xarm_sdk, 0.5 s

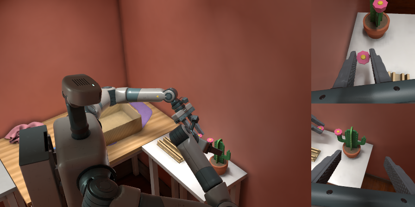R 576 42 284, 62 36 -69, 51 -86 0, 100. L 645 325 123, 40 -58 -71, -82 -57 0, 31. Base. Camera 51 -1132 1372, 21 81 -55, 96 -28 -6
right.set_servo_cartesian([575.8, 41.9, 284.4, 179.8, -46.0, 30.8])
right.set_gripper_position(664)
left.set_servo_cartesian([644.9, 325.4, 122.8, 179.7, -44.8, -54.8])
left.set_gripper_position(203)
base.move(0.0, 0.0, 0.0)

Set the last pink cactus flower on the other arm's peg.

right.set_servo_cartesian([575.8, 42.0, 284.5, 179.8, -45.9, 30.8])
left.set_servo_cartesian([672.7, 240.5, 228.5, 180.0, -45.3, -57.7])
left.set_gripper_position(3)
base.move(0.0, -0.1, 0.0)
